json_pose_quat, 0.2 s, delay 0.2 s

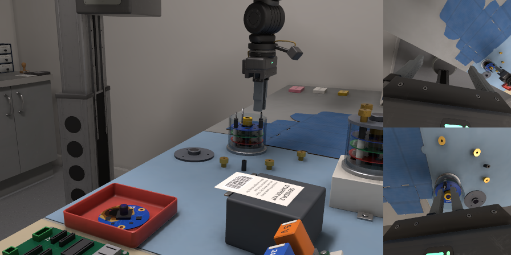R 518 -348 942, 0 0 -100, -29 -96 0, 18. L 626 91 1248, 0 0 -100, 0 -100 0, 110. Base. Camera 515 -1281 1130, -17 95 -26, 98 18 1
{"right": {"position": [0.518, -0.348, 0.942], "rotation": [0.000, 0.989, -0.148, 0.001], "gripper": 0.018}, "left": {"position": [0.626, 0.091, 1.248], "rotation": [0.000, 1.000, 0.000, -0.001], "gripper": 0.110}, "base": [0.000, 0.000, 0.000]}

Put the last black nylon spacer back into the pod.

{"right": {"position": [0.505, -0.424, 0.946], "rotation": [0.000, 0.951, -0.310, 0.001]}}
